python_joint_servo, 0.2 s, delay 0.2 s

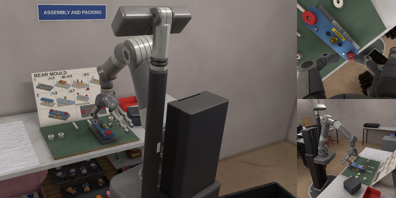R joints -42 11 -54 117 -7 67 113, 491 -54 96, 0 0 -100, -85 -52 0, 39, tips 0 -32 158, 30 124 158, 0 30 160, -30 122 160. Torso joints 596. Base. Camera -639 730 812, 67 -63 -38, -66 -75 6
arm.servo_j([-0.741, 0.200, -0.947, 2.043, -0.123, 1.163, 1.967])
arm.gripper.move(0.039)
arm.move_thumb(0.000, -0.032, 0.158)
arm.move_index(0.030, 0.124, 0.158)
arm.move_middle(0.000, 0.030, 0.160)
arm.move_ring(-0.030, 0.122, 0.160)
torso.move(0.596)
base.move(0.000, 0.000, 0.000)

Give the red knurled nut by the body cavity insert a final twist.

arm.servo_j([-0.588, 0.246, -0.809, 1.961, -0.121, 1.201, 1.327])
arm.move_index(0.030, 0.126, 0.157)
arm.move_ring(-0.030, 0.126, 0.156)
